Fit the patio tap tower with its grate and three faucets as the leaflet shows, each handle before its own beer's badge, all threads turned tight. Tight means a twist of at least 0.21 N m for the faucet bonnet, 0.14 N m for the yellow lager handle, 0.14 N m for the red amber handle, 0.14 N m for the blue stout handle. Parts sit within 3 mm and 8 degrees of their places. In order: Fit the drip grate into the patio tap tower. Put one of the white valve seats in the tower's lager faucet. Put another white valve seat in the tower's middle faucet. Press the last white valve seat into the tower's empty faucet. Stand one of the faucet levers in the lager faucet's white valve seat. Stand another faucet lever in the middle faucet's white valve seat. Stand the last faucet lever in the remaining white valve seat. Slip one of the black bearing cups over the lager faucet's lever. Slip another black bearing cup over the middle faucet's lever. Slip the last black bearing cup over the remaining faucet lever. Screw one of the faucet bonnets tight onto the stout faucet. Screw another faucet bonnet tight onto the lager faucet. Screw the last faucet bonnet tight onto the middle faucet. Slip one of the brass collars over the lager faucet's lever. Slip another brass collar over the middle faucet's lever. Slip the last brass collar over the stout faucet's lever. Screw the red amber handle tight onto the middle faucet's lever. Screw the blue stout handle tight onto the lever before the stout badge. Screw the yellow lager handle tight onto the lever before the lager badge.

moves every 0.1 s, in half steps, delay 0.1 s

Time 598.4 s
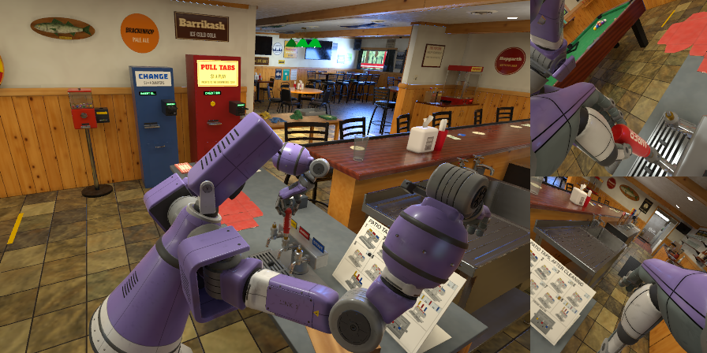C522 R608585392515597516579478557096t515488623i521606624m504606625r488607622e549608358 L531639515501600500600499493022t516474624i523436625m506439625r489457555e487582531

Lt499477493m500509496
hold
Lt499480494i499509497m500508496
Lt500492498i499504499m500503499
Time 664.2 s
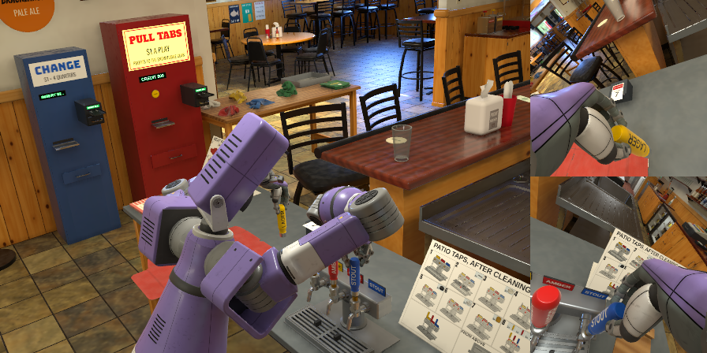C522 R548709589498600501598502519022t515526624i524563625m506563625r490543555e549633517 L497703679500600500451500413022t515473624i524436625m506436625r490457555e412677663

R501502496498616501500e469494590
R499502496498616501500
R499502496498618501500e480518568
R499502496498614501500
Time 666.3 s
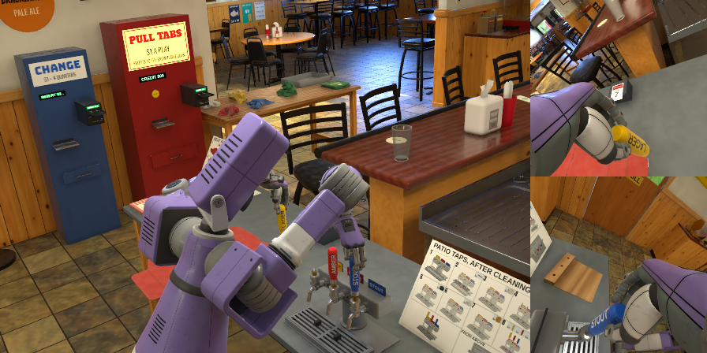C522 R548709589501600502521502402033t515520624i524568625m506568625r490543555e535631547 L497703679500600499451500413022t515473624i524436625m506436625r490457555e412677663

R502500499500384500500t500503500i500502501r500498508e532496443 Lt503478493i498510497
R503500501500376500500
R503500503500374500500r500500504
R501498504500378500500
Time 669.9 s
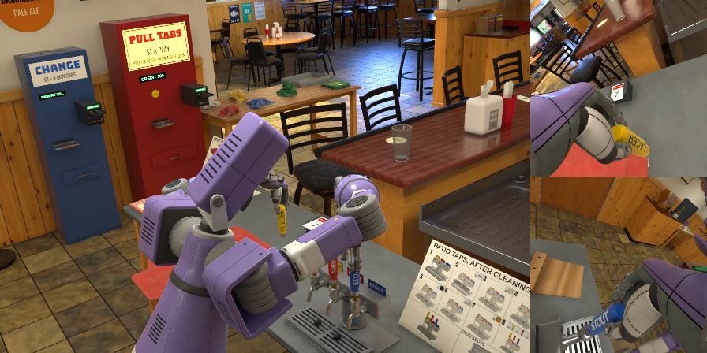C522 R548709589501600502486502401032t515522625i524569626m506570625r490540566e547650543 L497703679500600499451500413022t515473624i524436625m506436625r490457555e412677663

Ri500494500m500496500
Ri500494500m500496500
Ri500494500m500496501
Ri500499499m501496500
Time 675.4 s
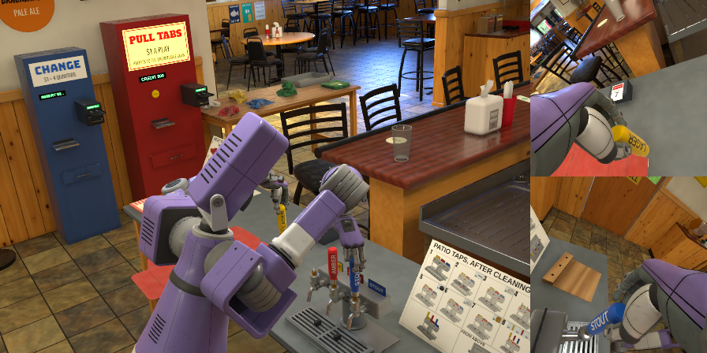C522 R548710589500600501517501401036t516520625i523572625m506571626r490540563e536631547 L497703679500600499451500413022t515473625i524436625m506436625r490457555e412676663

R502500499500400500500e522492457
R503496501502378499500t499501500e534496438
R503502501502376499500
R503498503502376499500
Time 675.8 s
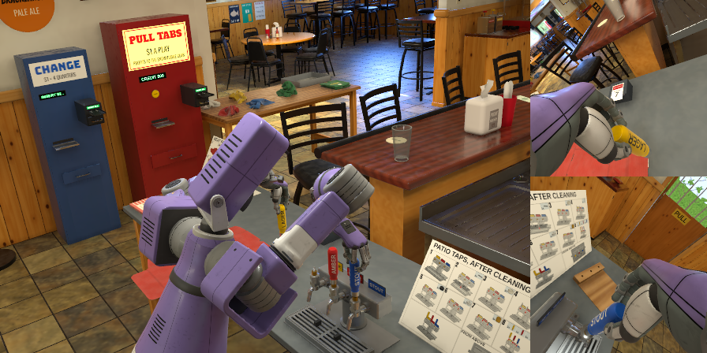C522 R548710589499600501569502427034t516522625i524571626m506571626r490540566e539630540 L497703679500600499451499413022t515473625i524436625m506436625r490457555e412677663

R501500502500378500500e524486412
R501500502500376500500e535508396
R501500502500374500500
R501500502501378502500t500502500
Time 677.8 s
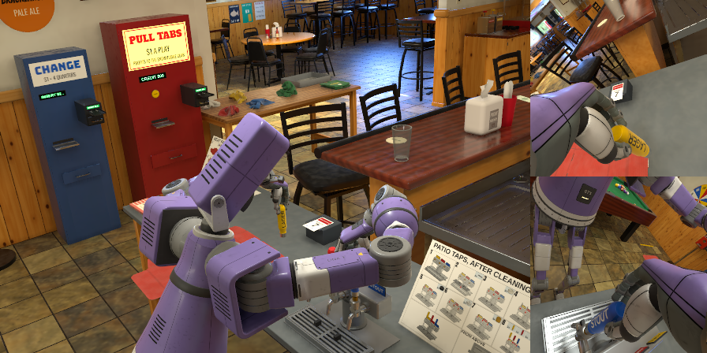C522 R547710589501600500400501510033t515523625i524571626m506571626r490540566e557665520 L497703679500600499451500413022t515473625i524436625m506436625r490457555e412677663

R499500498497376499500e464446590
R499498498499378496500e461426574
R501498497499378496500e460424557
R503500497497392497500e468444538
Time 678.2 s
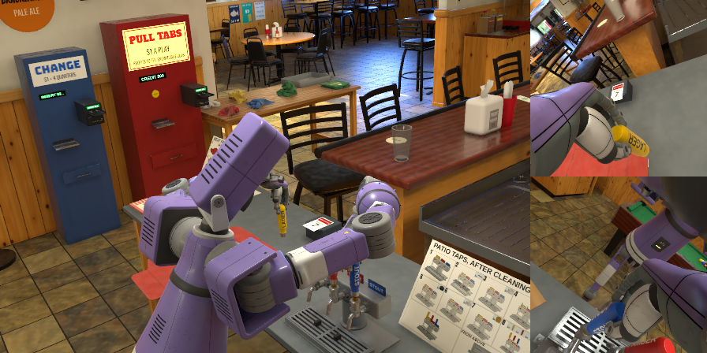C522 R547710589500600502429502429033t515523625i524571626m506571626r490540566e551657538 L497703679500600500451500413022t515473625i524436625m506436625r490457555e412677663

R503498497497410497500
R504498499499444498500
hold
hold
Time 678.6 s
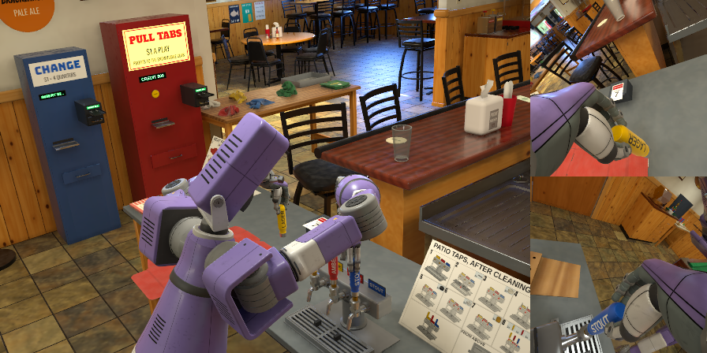C522 R547709589501600501484501401033t515522625i524571626m506571626r490540566e547649543 L497703679500600499451500413022t515473625i524436625m506436625r490457555e412677663

hold
Rt500501500i500496500m500497500
Ri500494500m500495500
Ri500494500m500495500
Ri500493500m500494500
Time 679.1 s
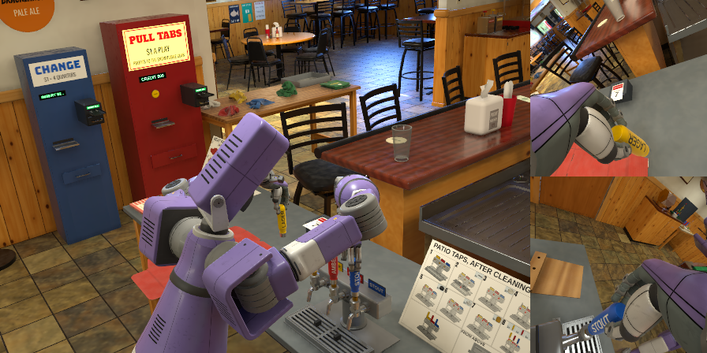C522 R548709589501600501485502401030t515523625i524568626m506568626r490540566e547649543 L497703679500600499451500413022t515473625i524436625m506436625r490457555e412677663

Ri500494500m501495500
Ri500493500m501494500
Rt500506499i500496499m500498499
R500500500500506500500t501517496i499493497m499494497r500500498
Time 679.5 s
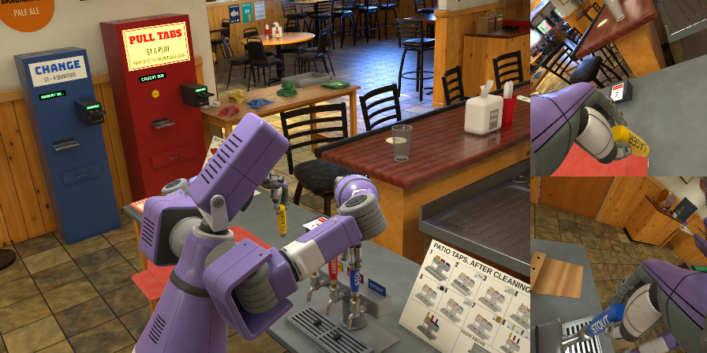C522 R547709588501600501485501401025t515522625i524561627m507563626r490540566e547649543 L497703679500600499451500413022t515473625i524436625m506436625r490457555e412677663

R499502503500548500500t502526492i498489495m499490495r500500497e501502497
R498500501500592500500t503528491i497487495m499488494
R496500501500618500500i497486495m500487494r500500497
R499500503500624500500r500500497e524512452
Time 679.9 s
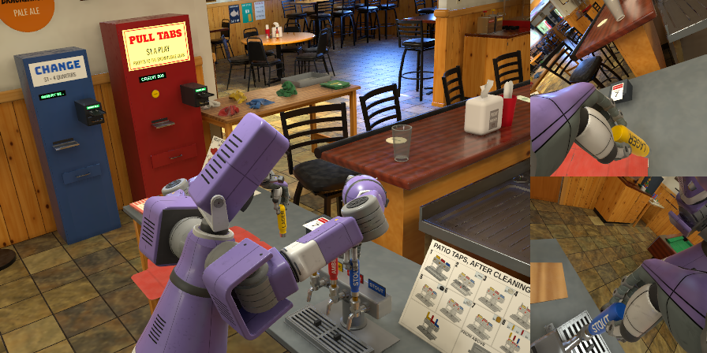C522 R547710589502600501446502416022t515525624i524561626m506562625r490540563e547650542 L497703679500600499451500413022t515473625i524436625m506436625r490457555e412677663

R499500503500626500500e527502434
R499500504500626500500r500501497e528496417
R501500504503624501500
R501500504503626501500
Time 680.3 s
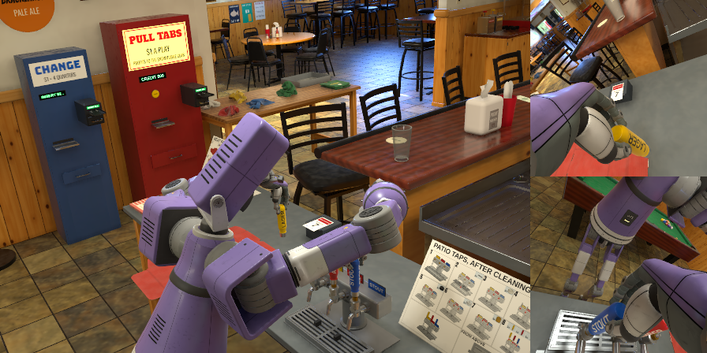C522 R547710589502600499401502487022t515525624i524561626m507563625r490541559e552651530 L497703679500600499451500413022t515473625i524436625m506436625r490457555e412677663

R503500503502626499500i497485495r500501498
R503500503500624500500e501476394
R505500503502624499500
R505500503502620499500r500501499e475438424 Le502500499
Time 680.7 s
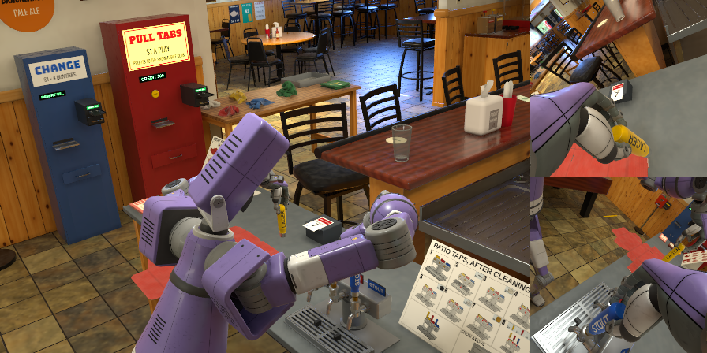C522 R547710590500600497427502568022t515525624i524561626m507562625r490542557e555649509 L497703679500600499451500413022t515473625i524436625m506436625r490457555e412677663

R504500501502610499500
R503500501502598499500e449392493
R504500501501584497500e437382527
R504500499499568498500e447412532
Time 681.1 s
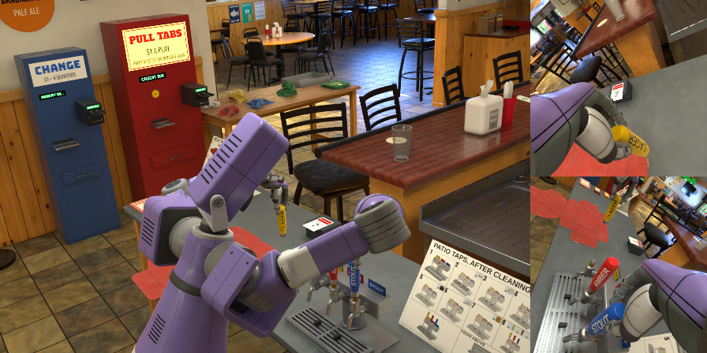C522 R547710590498600498494502600022t516525624i524561626m507562625r490543556e549633499 L497703679500600499451500413022t515473625i524436625m506436625r490457555e412677663

R504500499500556500500e468452519
R504500499500552500500e487482511
R501500497500550500500e499500504
R502500499500558500500e515520501
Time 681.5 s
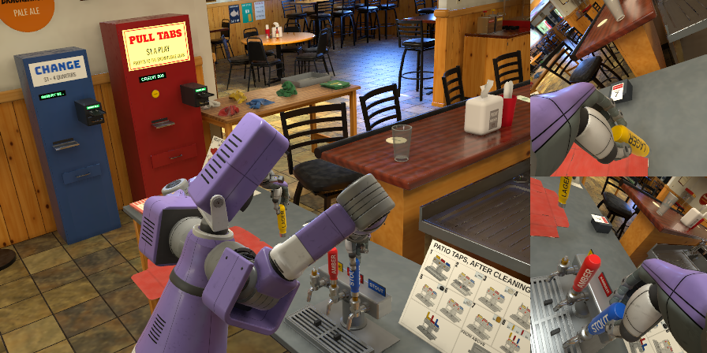C522 R548710590498600499533502595022t516525624i524561626m507562625r490543556e541621504 L497703679500600499451500413022t515473625i524436625m506436625r490457555e412677663

R504500499500580500500e530542509
R504500499500602500500e540558531
R503500497500618500500e529550564
R503500497500624500500
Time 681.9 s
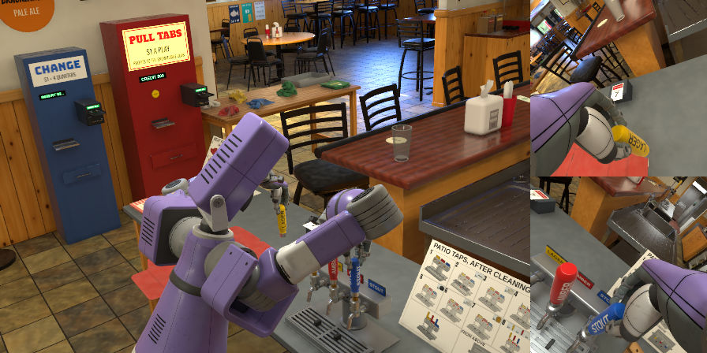C522 R548710590497600500580502560022t515525624i524561626m507562625r490543556e546628506 L497703679500600500451500413022t515473625i524436625m506436625r490457555e412677663

R503500495497624499500
R501500496497626499500e471490611
R501500496497624499500 Lt503477492i498509497
R501500496497622499500e474510587
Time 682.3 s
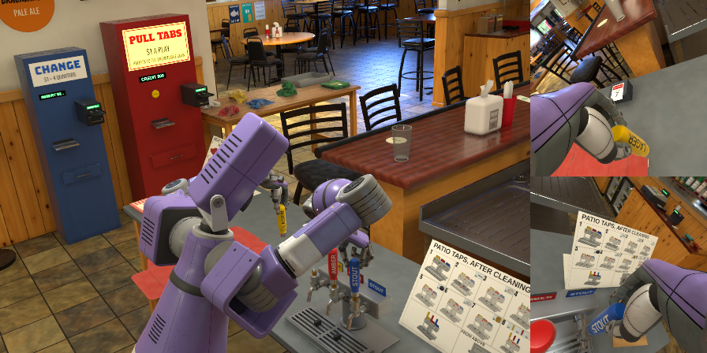C522 R548710589498600502597502477022t515525624i524561626m507562625r490543556e545631526 L497703679500600500451500413022t515473625i524436625m506436625r490457555e412677663

R499500496498624501500t504527491
R497500497498622501500e481520559
R497500497498608501500e480510547
R497500499500586500500e461480542
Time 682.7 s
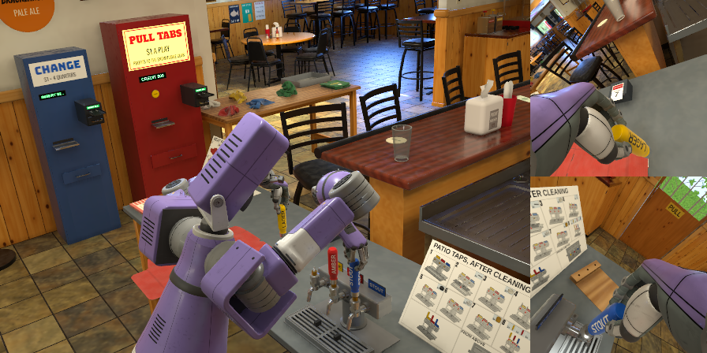C522 R548710589500600502546502411022t515525624i524561626m507562625r490543556e541634541 L497703679500600499451500413022t516472624i523435625m506436625r490457555e412677663

R499500498500550500500e463472529 Lt501479493i499511497
R500500500
hold
R500500500500500500500
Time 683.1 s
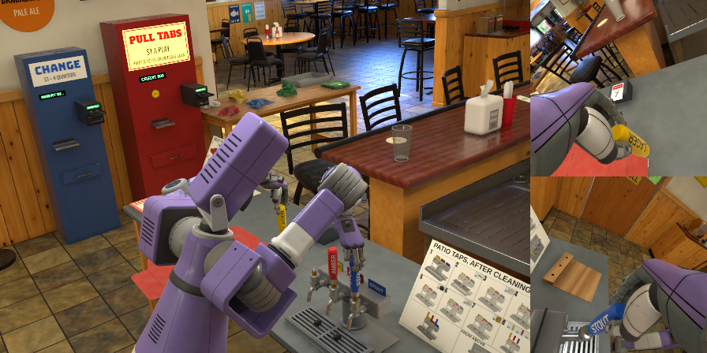C522 R548710589500600501517501401022t516525624i524561626m507562625r490543556e535631547 L497703679500600499451500413022t516473624i524435625m506436625r490457555e412677663

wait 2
Rt503521494i498489496m499491496
Rt501507499i499496499m499497499
Rt500499500i500501500m500501500
Rt500499500i500501500
Rt500499500i500502500m501502500
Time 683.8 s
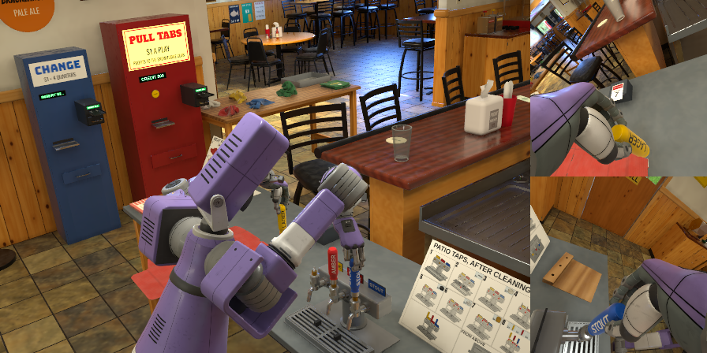C522 R548710589501600501517501401024t515523625i524562626m506563625r490543556e535631547 L497703679500600499451500413022t516473624i524435625m506436625r490457555e412677663

Rt500498500i500502500m500502500
Rt500495500i500507500m500507500r500499501
Rt500496500i499508500r500499505 Lt500478493
Rt500500499r500499505
Rt500503500i500502499r500499506
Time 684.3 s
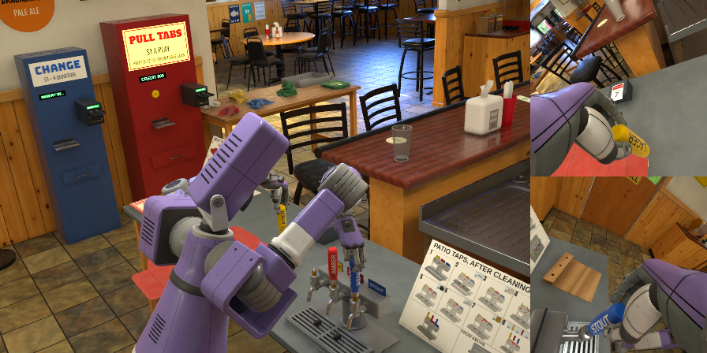C522 R548710589501600501517501401035t515519625i524569626m507570625r490542558e535631547 L497703679500600499451500413022t516473624i524435625m506436625r490457555e412677663

R500500500500492500500t500504500r500499505
R502500499500452500500m499500500r500499504e508494480
R504500499500406500500e520492460
R502500499500380500500e531494441
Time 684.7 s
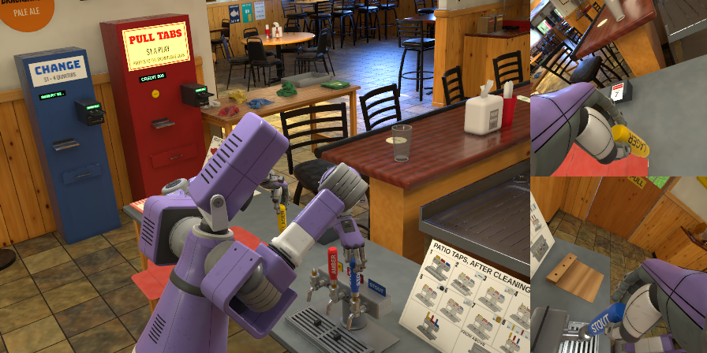C522 R548710589500600502529501404034t515522624i524571625m507571625r490541565e536630546 L497703679500600499451500413022t515472624i524435625m506435625r490457555e412677663

R503496501502378499500
R503498501502378499500t499501500
R503500501500376500500e525488416
R501500502500376500500t499502500
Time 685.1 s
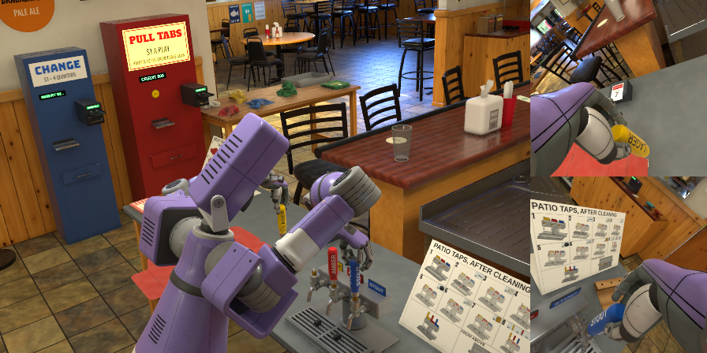C522 R548710589499600502591502459034t516522625i524571625m506571625r490540566e541628533 L497703679500600499451500413022t515472624i524435625m506435625r490457555e412677663

R501500502500374500500e544530384
R501500502501378502500t499502499
R501500502503380501500e528542386
R501500502503388501500
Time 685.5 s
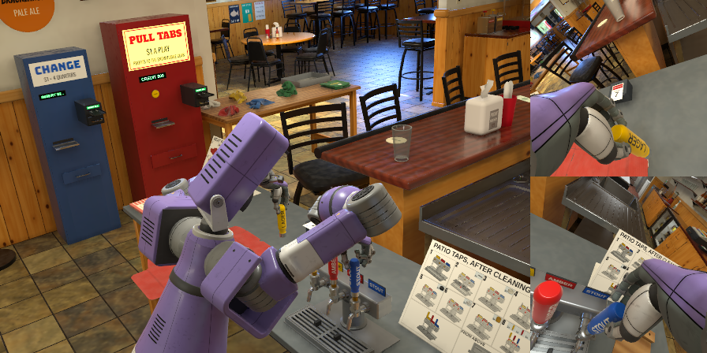C522 R548710589498600500594502533033t515523625i524571625m506571625r490540566e549633512 L497703679500600499451500413022t515472624i524435625m506435625r490457555e412677663

R500500500502400499500
R501500502502410499500
R501500502503414501500
R501500502501418502500e515550476
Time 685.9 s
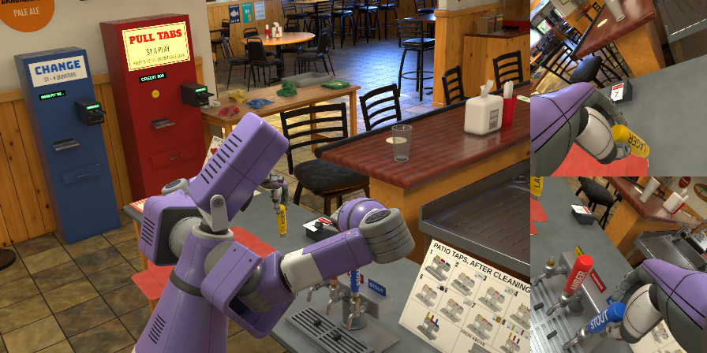C522 R548710590499600498538502592033t515523624i524571625m506571625r490540566e551639497 L497703679500600499451500413022t515472624i524435625m506435625r490457555e412677663

R501500502501420502500t500500501e523580488 Le500502500
R500502500501414502500e528604501
R500502500501406502500e525604524
R499502498499398503500
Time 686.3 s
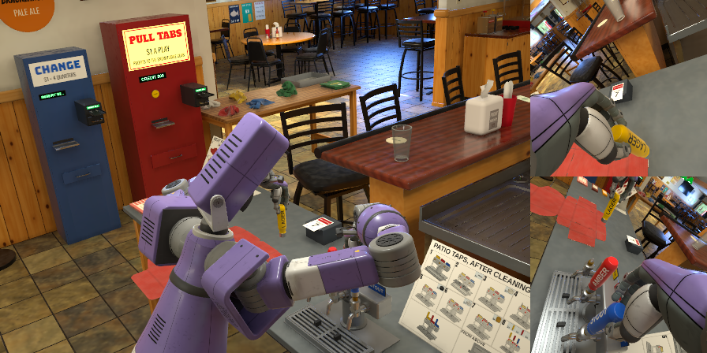C522 R547710590501600498480502598033t515523625i524571625m506571625r490540566e555653494 L497703679500600499451500413022t515472624i524435625m506435625r490457555e412677663

R497500499499386503500
R496502499499380503500
R496500501499376503500e498516610
R496500499498374501500e490498617
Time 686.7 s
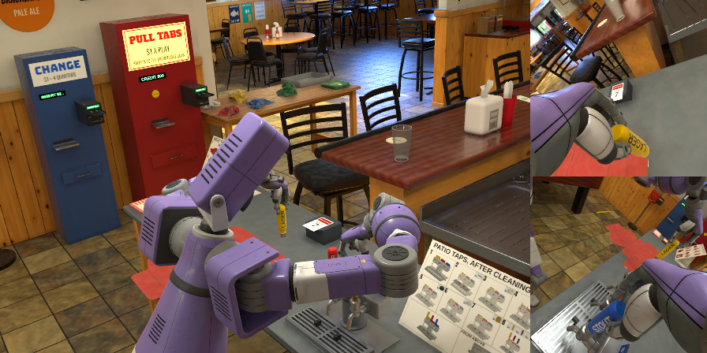C522 R547710589501600499418502557033t515523625i524571625m506571625r490540566e558665507 L497703679500600500451500413022t515472624i524435625m506435625r490457555e412677663

R497500499498376501500e480488612
R499500498497376499500e474482606
R499500498497374499500e466456595
R499500498497374499500e460430583
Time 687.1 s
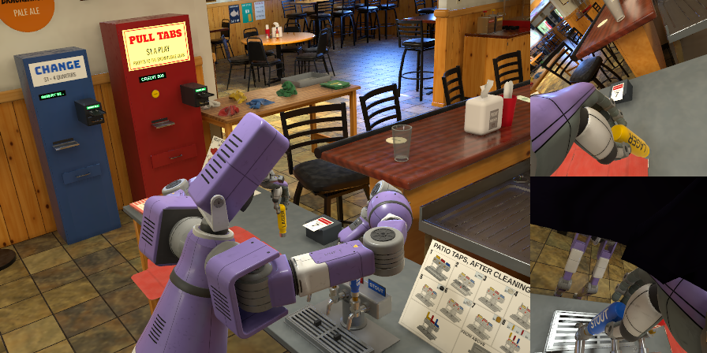C522 R547710589501600501404501473033t515523625i524571625m506571625r490540566e555664529 L497703679500600500451500413022t515472624i524435625m506435625r490457555e412677663

R501496497499376498500e459422562
R503498497499388498500e467440540
R503500497499404496500
R503498497497436497500
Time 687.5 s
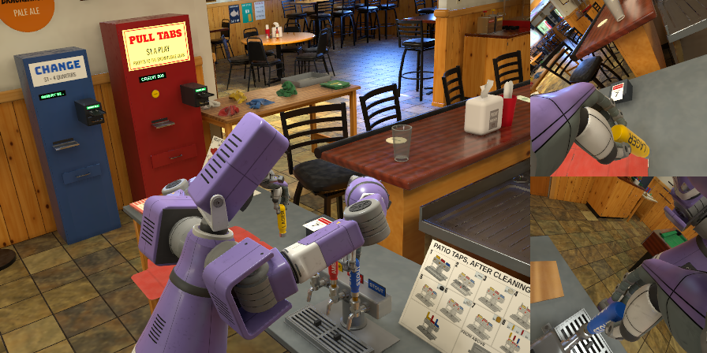C522 R547710589500600502458502409033t515523625i524571625m506571625r490540566e548651542 L497703679500600499451500413022t515472624i524435625m506435625r490457555e412677663

R502498499497470499500t500500499
R500500500
hold
Rm500499500
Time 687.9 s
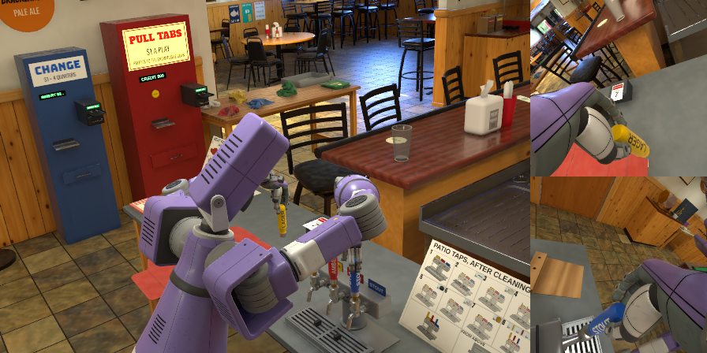C522 R548710589501600501486501401034t515522624i524571625m506571625r490540566e547650543 L497703679500600499451500413022t515472624i524435625m506435625r490457555e412677663

Rt500499500i500496500m500495500
hold
Ri500496500m500495500
Ri500496500m500495500
Ri500496500m500495500
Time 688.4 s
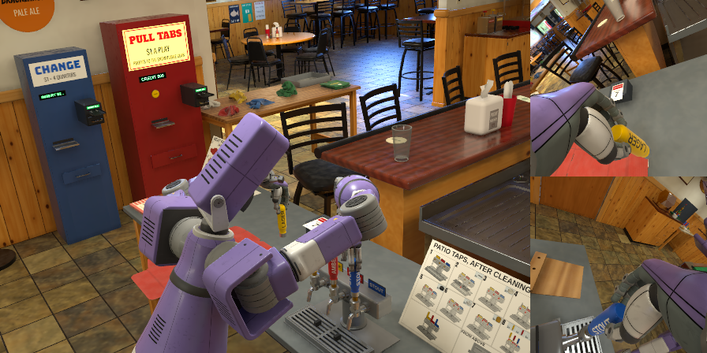C522 R548710589501600501486501401030t515522624i524567625m506566625r490540566e547650543 L497703679500600499451500413022t515472624i524435625m506435625r490457555e412677663

Ri500496500m500495500
Ri500496500m500499499
Ri500496500m500500499
R499500503502530499500i499495500e499496498
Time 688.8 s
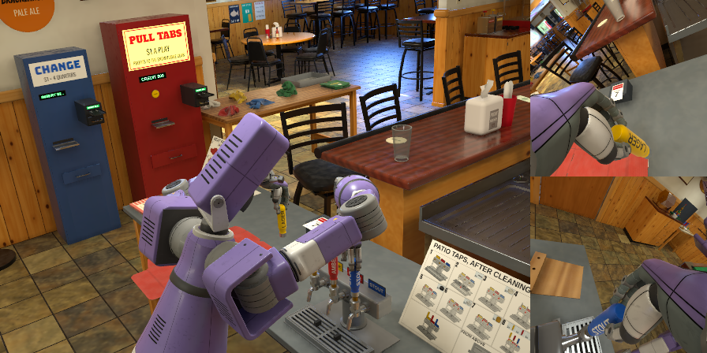C522 R547710588501600501486501401026t515521624i524562625m506563626r490540566e547650543 L497703679500600499451500413022t515472624i524435625m506435625r490457555e412677663

R499500503502576499500t501507499i499498499m500496499
R499500503500610500500t501515497i498494497m500492497r500500498e514514479
R497502503501624502500t502523494i498490496m500487495r500500497
R497500503501626502500t502524493i498488495m499486494e527504441 Lt502479493
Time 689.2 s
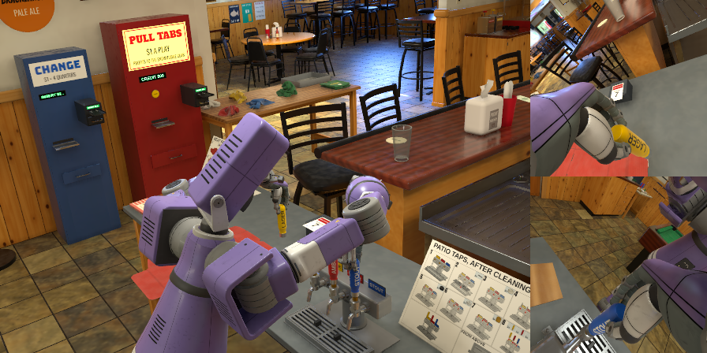C522 R547710589502600500436502423023t515524624i524562625m506563625r490540564e548651541 L497703679500600499451500413022t515472624i524435625m506435625r490457555e412677663

R499500504501624502500i498487496m499486494r500500497
R499500504500626500500r500500497
R501500504500626500500
R503500503503624501500r500501497
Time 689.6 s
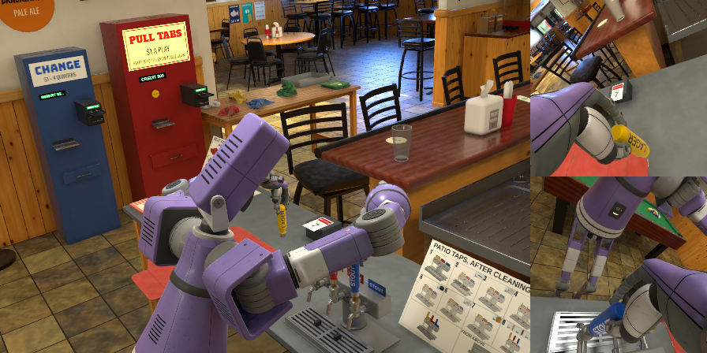C522 R547710589502600498400502501022t516525624i524561625m506562625r490540561e553652527 L497703679500600499451500413022t515473624i524435625m506435625r490457555e412677663

R503500503503624501500e506482391
R505500503502624499500
R505500503502624499500t501523493r500501498e479444418 Le502500499
R505500503502614499500
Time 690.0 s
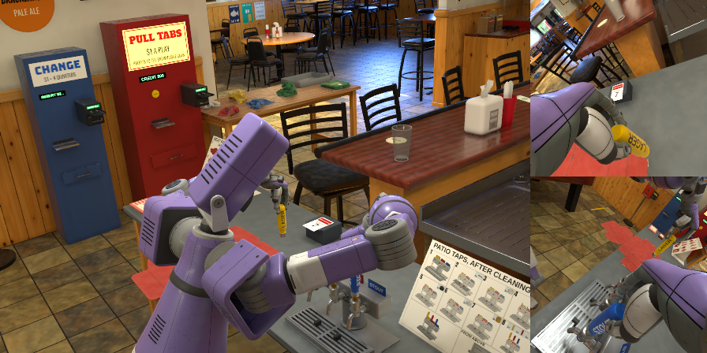C522 R547710590500600497436502577022t516525624i524561625m506562625r490541558e555648506 L497703679500600499451500413022t515473624i524435625m506435625r490457555e412677663

R504500501502598499500e461412477
R504502501501584497500r500501499
R504500501501572497500e441396532
R504500499500560500500e458432526
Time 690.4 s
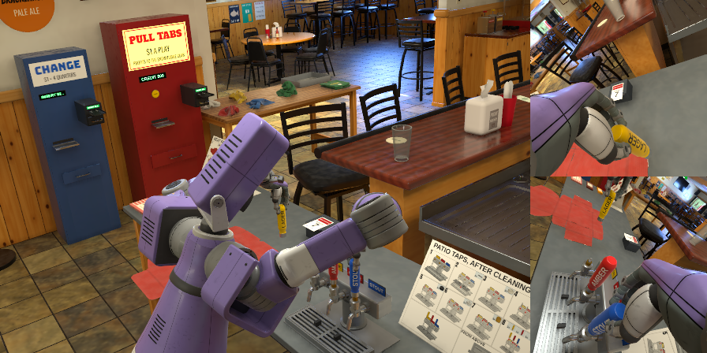C522 R547710590499600498499502600022t516525624i524561625m506562625r490543556e547631500 L497703679500600499451500413022t515473624i524435625m506435625r490457555e412677663

R504500499500552500500e478468516
R504500499500550500500t500520494i498490496m500489495e490486509
R504500499500550500500t499517496i498492497m500490496e503504503
R504502499500560500500t500521494i497490496m500488495e519526500
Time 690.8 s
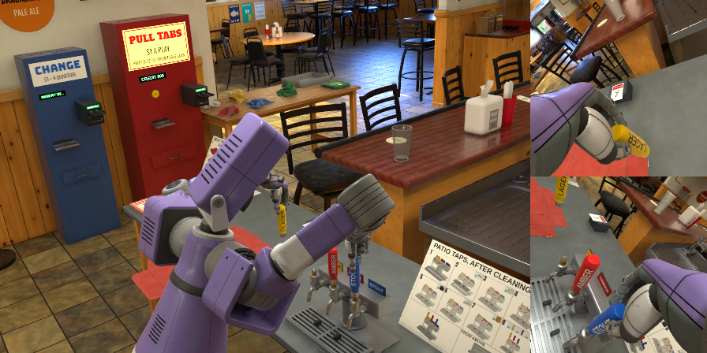C522 R548710590498600499535501594022t516525624i525561625m506562625r490543556e541621504 L497703679500600499451500413022t515473624i524435625m506435625r490457555e412677663

R503502497500584500500t500523493i497488496m499487494e533548512
R505502496500606500500e540562537
R505500496500618500500e525544570
R504500494500624500500m500487494
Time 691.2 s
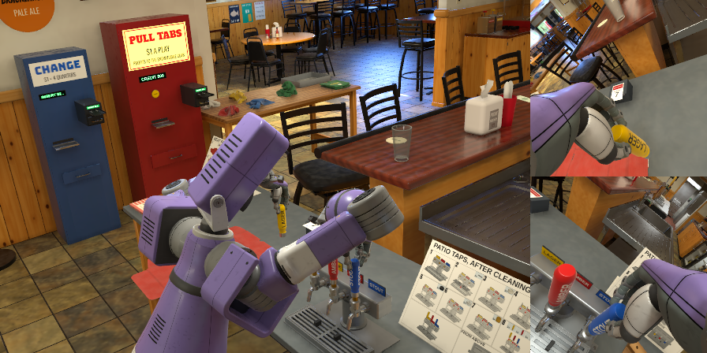C522 R548710590498600501582502557022t515525624i524561625m505562625r490543556e547629507 L497703679500600500451500413022t515473624i524435625m506435625r490457555e412677663

R503500495497626499500
R501500496497626499500e471494611
R500500494498626501500
R498500494498624501500e474510582
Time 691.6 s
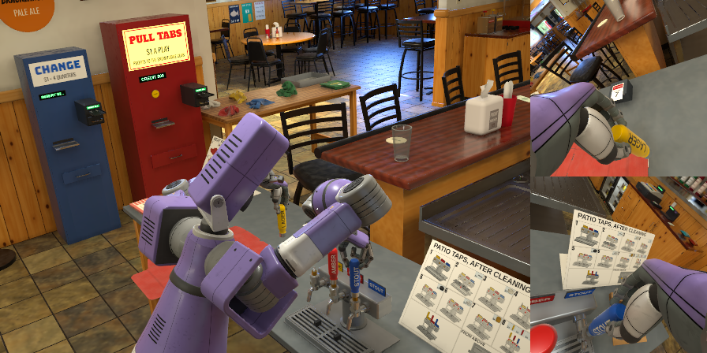C522 R548710590498600502599502483022t515524624i524560625m506562625r490543556e545631527 L497703679500600499451500413022t515473624i524435625m506435625r490457555e413677663

R496500495498626501500
R497500497497618499500
R497500497498598501500e486516540
R495500497498576501500e456472544
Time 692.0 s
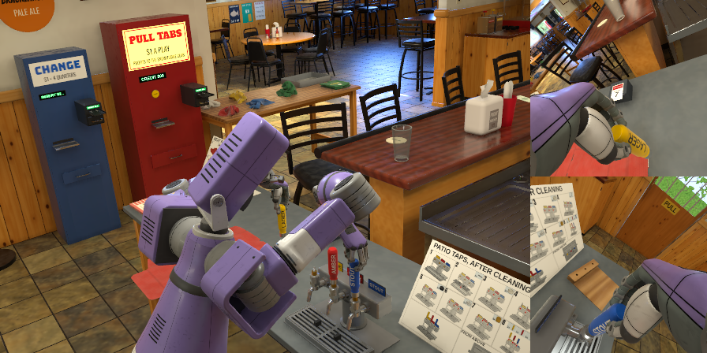C522 R548710589500600502543501410022t514524624i524560625m506562625r490543556e541635541 L497703679500600499451500413022t515473624i524435625m506435625r490457555e412677663

R497500499500544500500e456462531
Ri498490496
hold
hold
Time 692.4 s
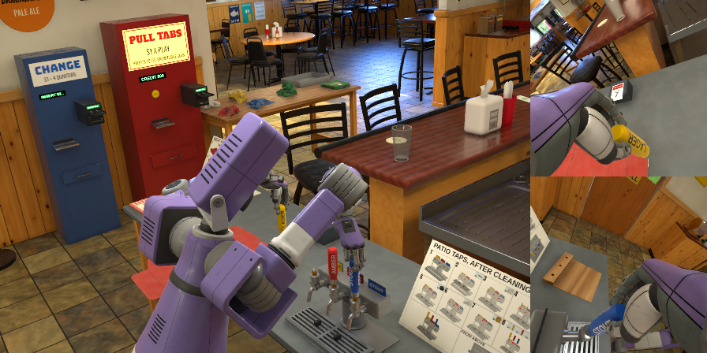C522 R548710589500600501517501401022t514524624i524560625m506562625r490543556e535631547 L497703679500600499451500413022t515473624i524435625m506435625r490457555e412677663

Rt501518495i499492497m500490496
Rt500506499i500497499m500497499
Rt500499500i500501500m500501500
Rt500499500m500501500
Rt500498500i499502500m500502500
Rt500498500i500502500m500502500
Rt500496500i500506500m500506500r500499501
